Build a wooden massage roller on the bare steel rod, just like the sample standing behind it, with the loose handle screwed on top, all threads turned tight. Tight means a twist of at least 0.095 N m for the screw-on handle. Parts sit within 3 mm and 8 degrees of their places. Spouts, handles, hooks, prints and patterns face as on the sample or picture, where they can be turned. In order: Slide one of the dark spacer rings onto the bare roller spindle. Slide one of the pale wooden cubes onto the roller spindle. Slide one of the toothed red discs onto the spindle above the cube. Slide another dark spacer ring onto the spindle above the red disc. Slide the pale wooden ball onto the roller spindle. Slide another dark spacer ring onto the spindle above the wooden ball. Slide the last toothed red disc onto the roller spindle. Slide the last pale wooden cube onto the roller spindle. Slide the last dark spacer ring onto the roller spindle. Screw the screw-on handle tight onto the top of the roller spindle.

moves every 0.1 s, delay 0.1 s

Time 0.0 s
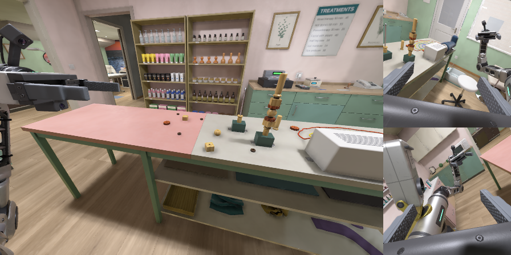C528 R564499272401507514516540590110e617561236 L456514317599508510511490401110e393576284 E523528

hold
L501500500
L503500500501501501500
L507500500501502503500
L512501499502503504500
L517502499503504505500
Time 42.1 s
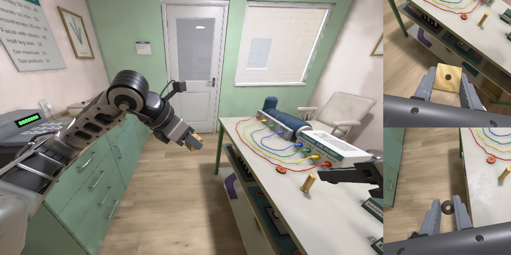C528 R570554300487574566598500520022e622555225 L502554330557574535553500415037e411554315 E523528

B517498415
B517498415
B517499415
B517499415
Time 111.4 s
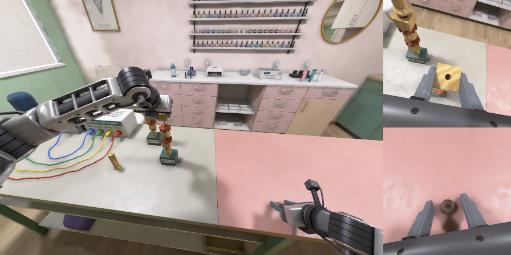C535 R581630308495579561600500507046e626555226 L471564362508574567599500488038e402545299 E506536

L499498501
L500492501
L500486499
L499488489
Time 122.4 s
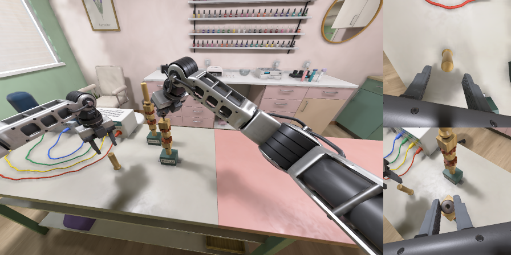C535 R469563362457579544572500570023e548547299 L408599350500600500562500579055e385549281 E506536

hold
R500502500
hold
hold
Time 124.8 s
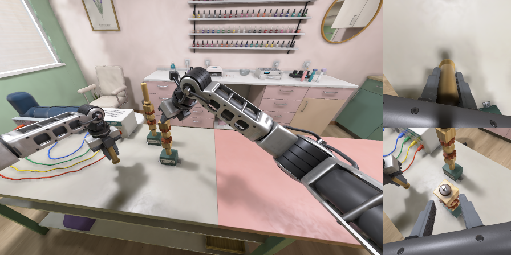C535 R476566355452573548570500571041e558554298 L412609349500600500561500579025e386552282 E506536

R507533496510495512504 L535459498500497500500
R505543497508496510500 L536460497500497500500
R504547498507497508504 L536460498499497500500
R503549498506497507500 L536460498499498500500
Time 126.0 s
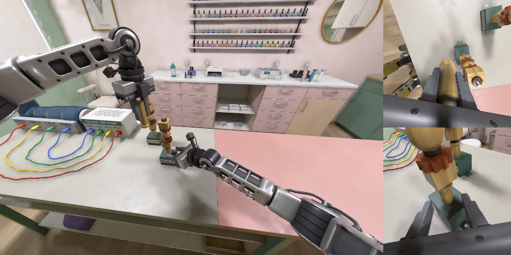C535 R475613357429542556562500579050e569586278 L458557348499600500551500586025e405523300 E506536

R482504515 L531492514
R489502509 L517499510
L506500504
R500500500
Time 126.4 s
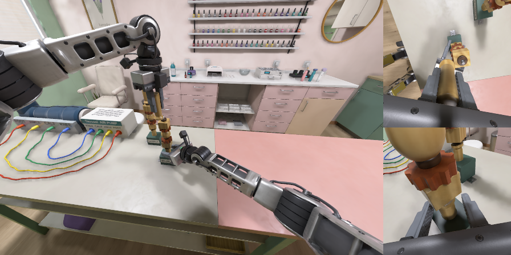C536 R468614362428542556562500579050e560583283 L469553352500600500551500586025e417516305 E506536

R500500500500500500460 L500500500500499500500
R500501500500500500460
R500500500500500500465
hold
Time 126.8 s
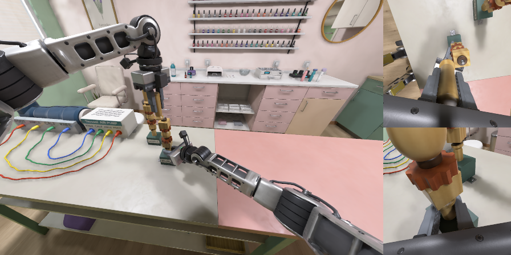C536 R468614362428542556561500579024e560583283 L469553352500600500550500587025e417516305 E506536

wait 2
L502501512
L505503523
L505505522
L503505514
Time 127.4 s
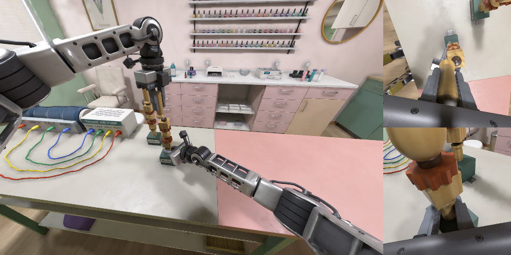C535 R468614362428542556562500579024e560583283 L470554357500600499550501587025e421516306 E506536

L500505506
L500506501
L500507500
L500506500
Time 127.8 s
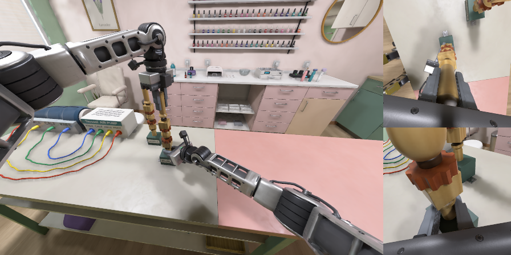C535 R468614362428542556562500579024e560583283 L471556360500600500550500587025e424517307 E506536

L500504500
hold
hold
L500503500499522500500
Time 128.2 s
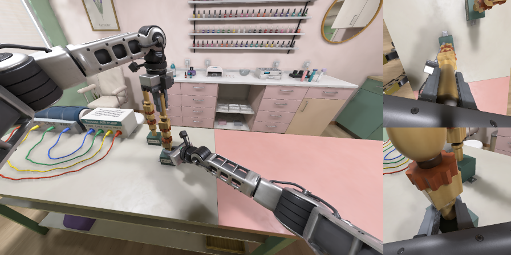C535 R468614362428542556562500579024e560583283 L471557360500600500550500586025e424518308 E506536

L500503500499544500500
L500503500500553500500
L500503500500554500500
L499503500499554500500
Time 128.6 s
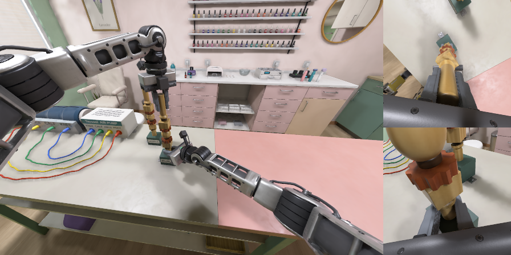C535 R468614362428542556562500579024e560583283 L471557360500600500586500551025e424519308 E506536

L500503500500554501500
L500503500500555501500
R500500500500500499500 L499503500500555500500
L499503501500554500500
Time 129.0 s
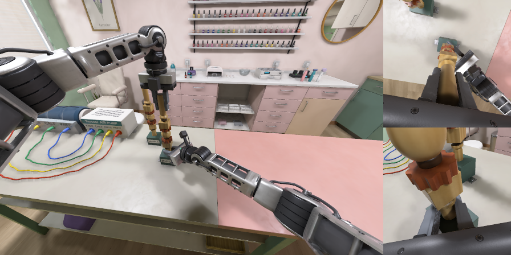C535 R468614362428542556562500579024e560583283 L471557360500600500594500465025e424520308 E506536

L500503501500554501500
L500503501500554501500
L500503500500554500500
L500503500500554500500
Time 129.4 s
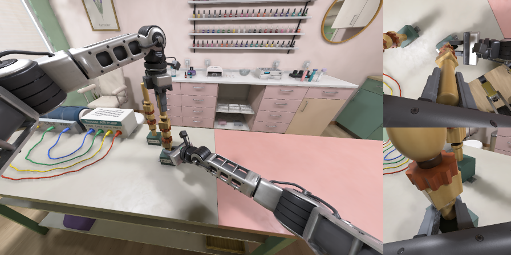C535 R468614362428542556562500579024e560583283 L471557360500600500550500413025e424520308 E506536

L500503500500554500500
L500503500500554500500
L500503500500554500500
L500503500500554500500
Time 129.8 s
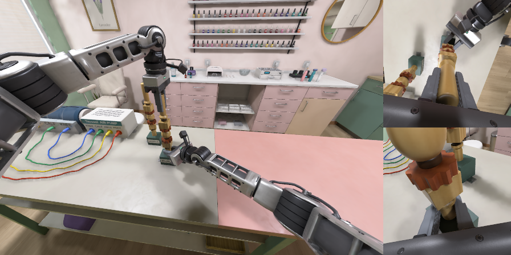C535 R468614362428542556562500579024e560583283 L471558360500600500473500404025e424521308 E506536

L500503501500555500500
L500503500500555500500
L500503500500554500500
L501503500500554500500
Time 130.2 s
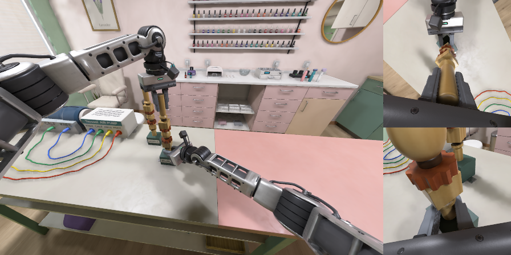C535 R468614362429542556562500579024e560583283 L471558360500600500412500452025e424522308 E506536

L500503501500554500500
L501503500500554500500
L500503500500551500500
L500503500500533500500
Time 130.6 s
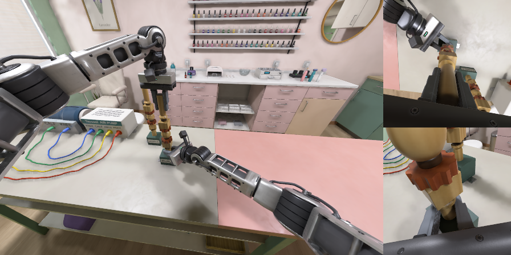C535 R468614362429542556562500579024e560583283 L471558360500600500404500528025e424522309 E506536

hold
hold
hold
L500503500500500500511
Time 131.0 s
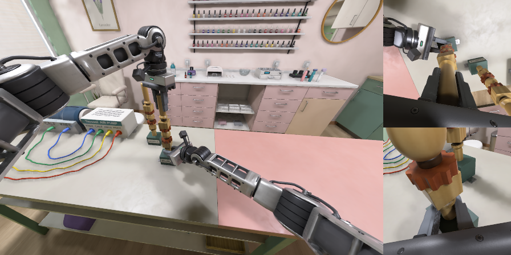C535 R468614362429542556562500579024e560583283 L471558360500600500416500554025e424522309 E506536

hold
hold
hold
L501500500500488500500
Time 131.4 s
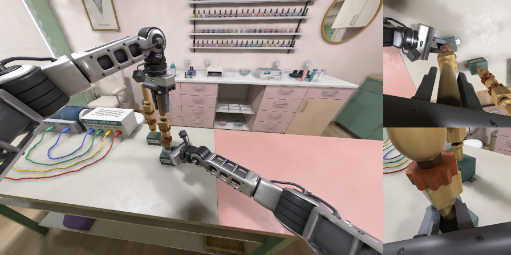C536 R468614362429542556562500579024e560583283 L471558360500600500416500554036e424523308 E506536

L501500500500466500500
L500500500500450500500e499496499
L500499500500445500500
L500499500500444500500
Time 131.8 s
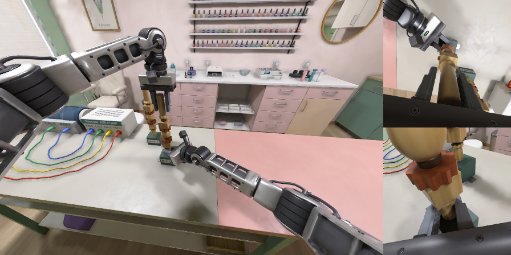C536 R468614362429542556562500579024e560583283 L471559360500600500400500504036e424522308 E506536

L500500500500444500500
L500500500500443500500
L500499500500443500500
L500499500500444500500
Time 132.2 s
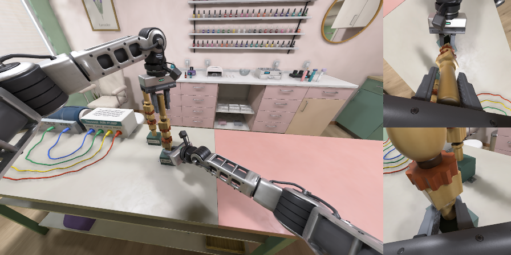C535 R468614362429542556562500579024e560583283 L471559360500600500430500429036e424521308 E506536

L500500500500444500500
L500500500500444500500
L500500500501444500500
L500500500501444500500
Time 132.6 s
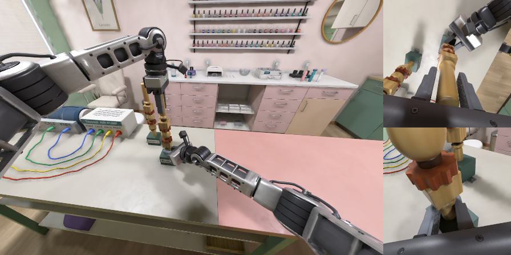C535 R468614362429542556562500579024e560583283 L471558360500600500505500400036e424521308 E506536

L500500500500444500500
L500500500500444500500
L500500500500444500500
L500500500500444500500e500495499
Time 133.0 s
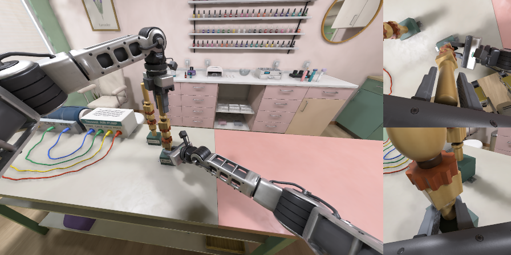C535 R468614362429542556562500579024e560583283 L471558360500600500577500437036e424521308 E506536

L500499500500444500500
L500499500500444500500
L500500500500443500500
L500500500500443500500
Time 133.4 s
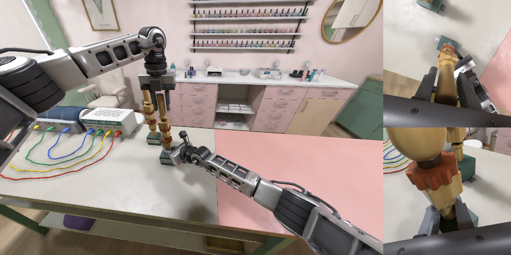C535 R468614362429542556562500579024e560583283 L471558360500600500599500515036e424519308 E506536

L500500500500444500500
L500500500500444500500
L500500500500444500500
L500499500500444500500
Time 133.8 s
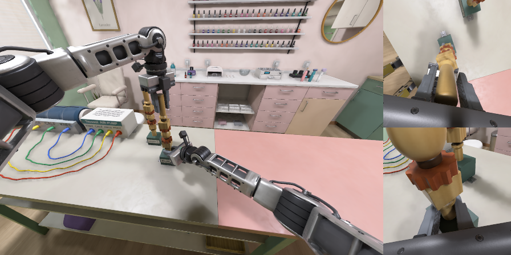C535 R468614362429542556562500579024e560583283 L471558360500600500555500583036e424519308 E506536

L500499500500444500500
L500500500500444500500
L500500500500444500500
L500500500500456500500
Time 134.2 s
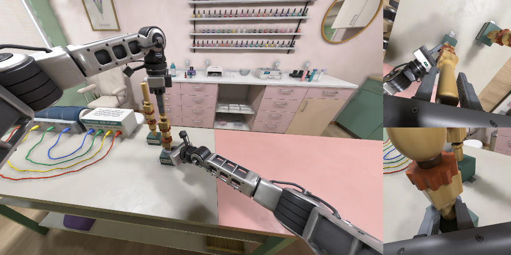C535 R468614362429542556562500579024e560583283 L471558360500600500476500597036e424518308 E506536

L500500500500478500500
hold
hold
L500500499500500500464
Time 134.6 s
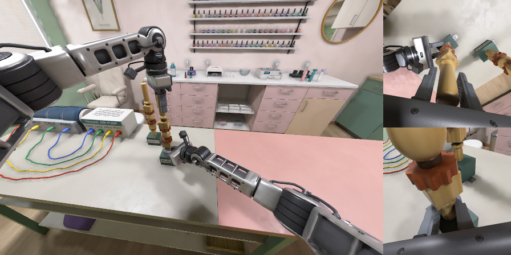C535 R468614362429542556562500579024e560583283 L471558360500600500448500586036e424518307 E506536

hold
hold
hold
L500500500500513500500
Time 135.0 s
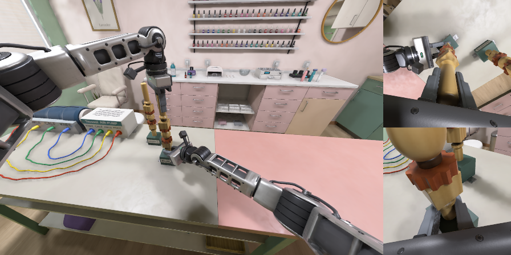C535 R468614362429542556562500579024e560583283 L471558360500600500448500585025e423518307 E506536

L500500500500535500500
L500500500500551500500
L500500500500555500500
L500500500500556500500
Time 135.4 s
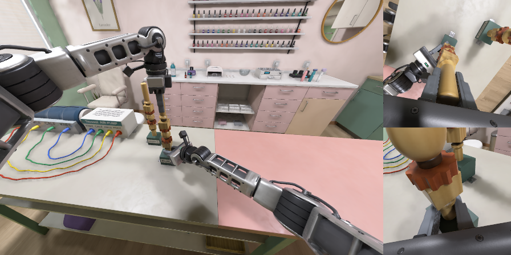C535 R468614362429542556562500579024e560583283 L471558360500600500500500600025e423518308 E506536

L500500500500556500500
L500500500500556501500
L500500500500557501500
L500500500500557500500
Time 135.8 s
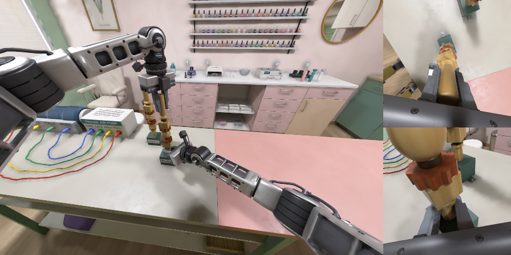C535 R468614362429542556562500579024e560583283 L471558360500600500574500568025e424519308 E506536

L500500500500556500500
L500500500500556500500
L500500500500556500500
L500500500500556500500
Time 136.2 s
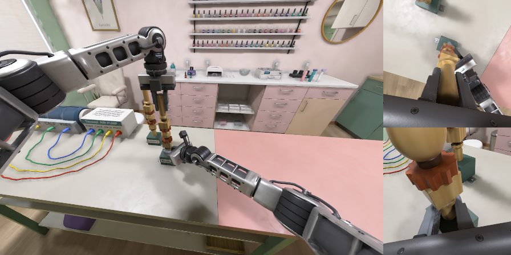C535 R468614362429542556562500579024e560583283 L471558360500600500600500491025e424520308 E506536

L500500500500556500500
L500500500500557500500
L500500500500557500500e501496500
L500500500500556500500
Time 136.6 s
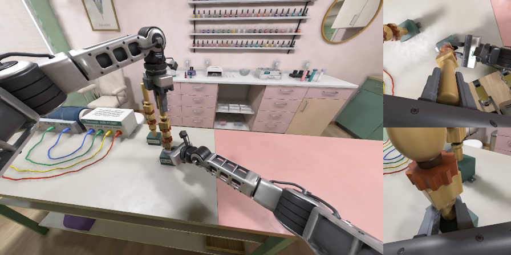C535 R468614362429542556562500579024e560583283 L471558360500600500560500420025e424521308 E506536

L500500500500556500500
L500500500500556501500
L501500500500556500500
L500500500500557500500
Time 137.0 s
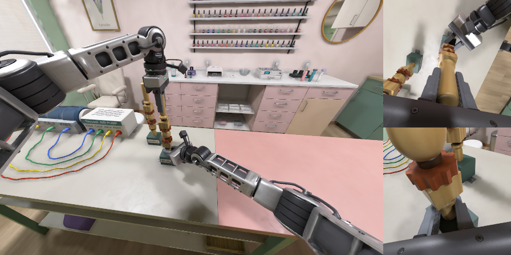C536 R468614362428542556562500579024e560583283 L471558360500600500481500402025e424520308 E506536

L500500500500557500500
L500500500500556500500
L500500500500556500500
L500500500500556500500
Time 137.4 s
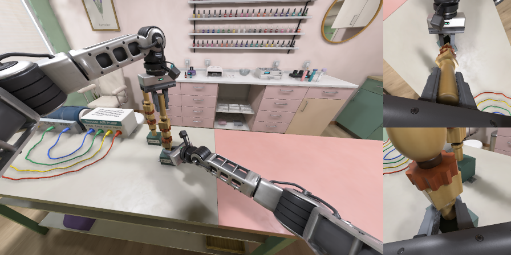C535 R468614362429542556562500579024e560583283 L471558360500600500415500448025e424521308 E506536

L501500500500556500500
L501500500500556500500
L500500500500557500500
L500500500500544500500
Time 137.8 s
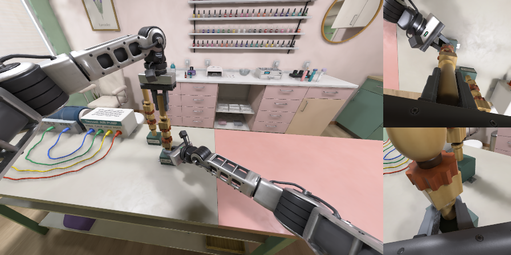C536 R468614362429542556562500579024e560583283 L471558360500600500404500528025e424522308 E506536

L500500500500522500500
hold
hold
L500500500500500500511
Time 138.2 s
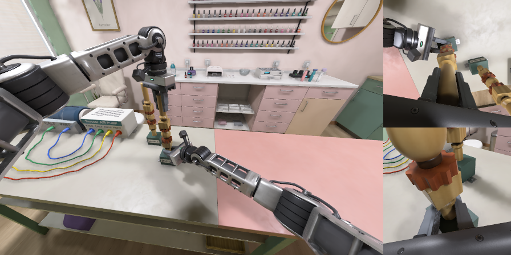C535 R468614362429542556562500579024e560583283 L471558360500600500417500556025e424522309 E506536

hold
hold
hold
L500500500500496500500
L500500500500476500500
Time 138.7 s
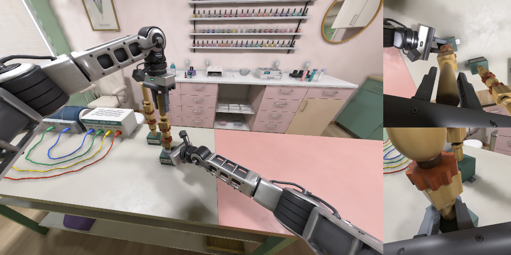C535 R468614362429542556562500579024e560583283 L471558360500600500417500555036e424522309 E506536

L500500500500456500500
L500500500500446500500
L500500500500444500500
L500500500500443500500
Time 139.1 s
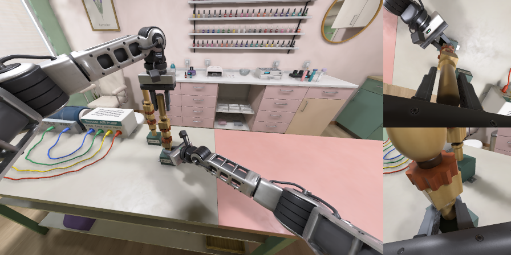C535 R468614362429542556562500579024e560583283 L471558360500600500400500494036e424522308 E506536

L500500500500443500500
L500500500500444500500
L500500500500444500500
L500500500500444500500
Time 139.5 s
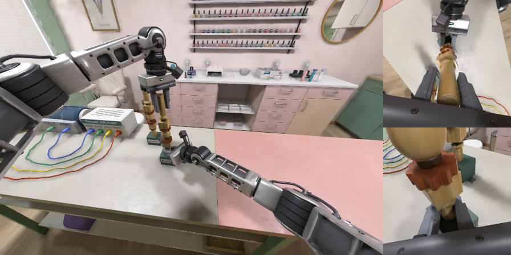C535 R468614362429542556562500579024e560583283 L471558360500600500437500422036e424522308 E506536

L500500499500444500500e499495499
L500500499500444500500
L500500500500443500500
L500500501500443500500
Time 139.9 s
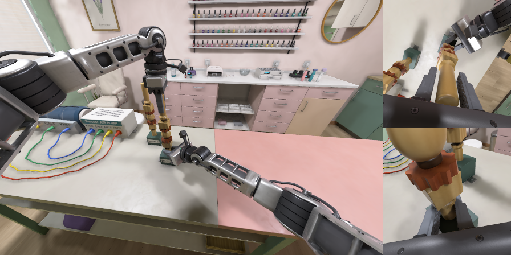C535 R468614362429542556562500579024e560583283 L471558360500600500515500401036e424520308 E506536

L500499500500444500500
L500500500500444500500
L500500500500444500500
L500500500500444500500
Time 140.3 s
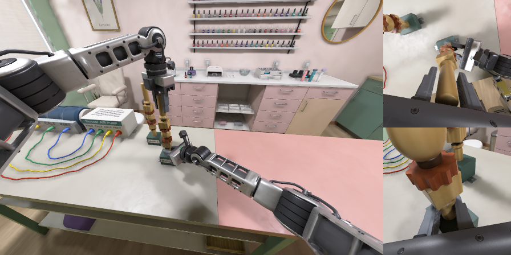C535 R468614362429542556562500579024e560583283 L471558360500600500584500445036e424520308 E506536

L500500500500444501500
L500500500500443501500
L500500500500443500500
L500500500501444500500
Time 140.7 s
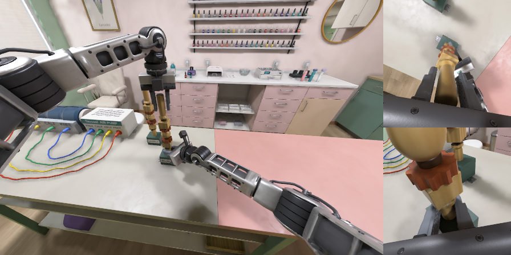C535 R468614362429542556562500579024e560583283 L471558360500600500597500526036e424519308 E506536

L500500500500444500500
L500500500500444500500
L500500500500444500500
L500500499500444500500
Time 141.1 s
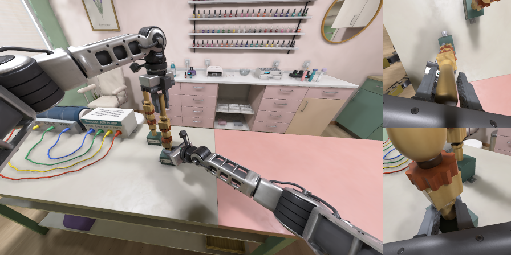C535 R468614362429542556562500579024e560583283 L471558360500600500546500589036e424519308 E506536

L500500500500443500500
L500500500500443500500
L500500500500447500500e500495499
L500500500500467500500
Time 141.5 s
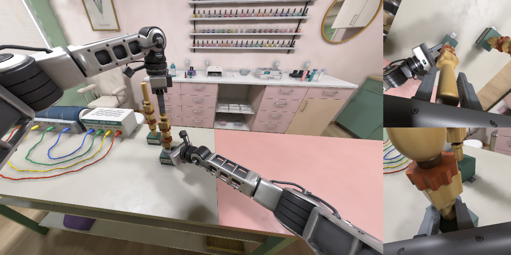C535 R468614362429542556562500579024e560583283 L471558360500600500465500594036e424518308 E506536

L500500500500488500500
hold
L500500500500500500464
hold
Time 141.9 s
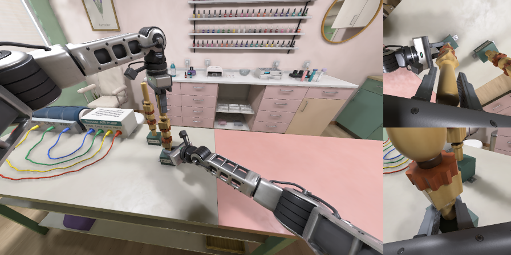C535 R468614362429542556562500579024e560583283 L471558360500600500447500585034e424517307 E506536

hold
hold
L500500500500504500500
L500500500500524500500
L500500500500544500500
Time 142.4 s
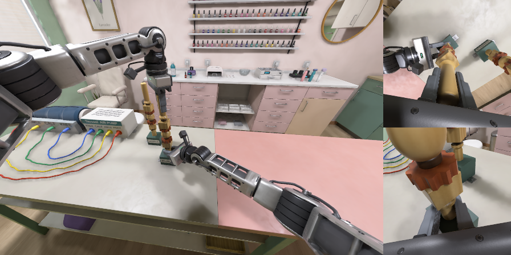C535 R468614362429542556562500579024e560583283 L471558360500600500453500588025e424517307 E506536

L500500500500554500500
L500500500500556500500
L500500500500556500500
L500500500500556500500
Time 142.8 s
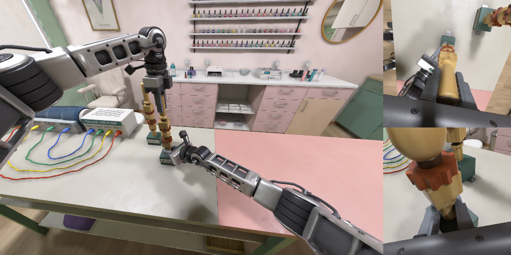C535 R468614362429542556562500579024e560583283 L471558360500600500530500596025e424518308 E506536

L500500500500556500500
L500500500500556500500
L500500500500557500500
L500500500500557500500
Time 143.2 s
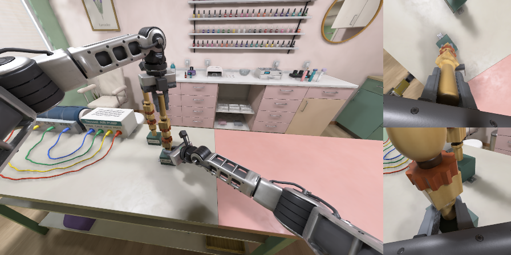C535 R468614362429542556562500579024e560583283 L471558360500600500591500543025e424519308 E506536

L500500500500556500500
L500500500500556500500
L500500500500556501500
L500500500500556501500
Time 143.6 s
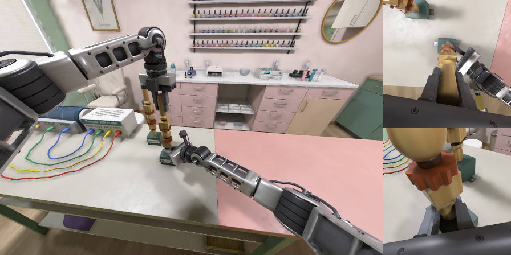C535 R468614362429542556562500579024e560583283 L471558360500600500592500461025e423520308 E506536

L500500500500557501500
L500500500500557500500
L500500500500556500500
L500500500500556501500
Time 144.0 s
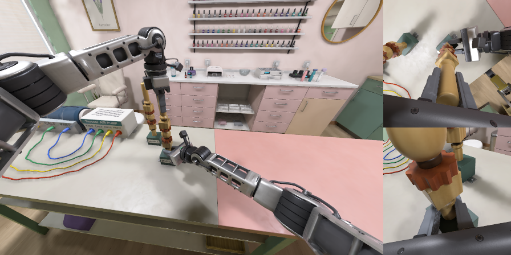C535 R468614362429542556562500579024e560583283 L471558360500600500533500406025e424521308 E506536

L500500500500556501500
L500500500500556500500
L500500500500556500500
L500500500500557500500
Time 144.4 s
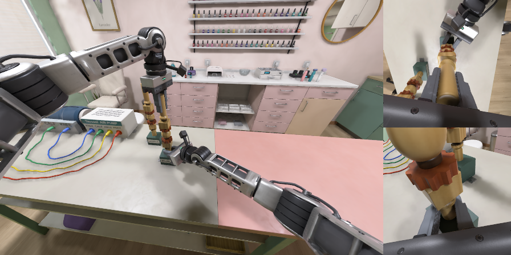C535 R468614362429542556562500579024e560583283 L471558360500600500453500412025e424522308 E506536

L500500500500557500500
L500500500500556500500
L500500500500556500500
L501500500500556500500
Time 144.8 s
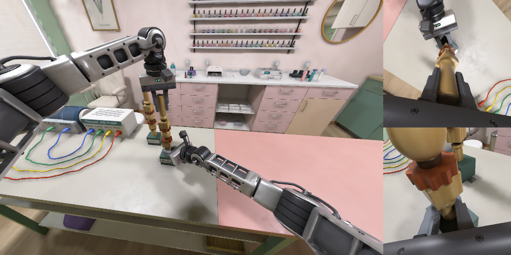C535 R468614362429542556562500579024e560583283 L471558360500600500403500476025e424522308 E506536

L501500500500556500500
L500500500500553500500
L500500500500534500500
hold
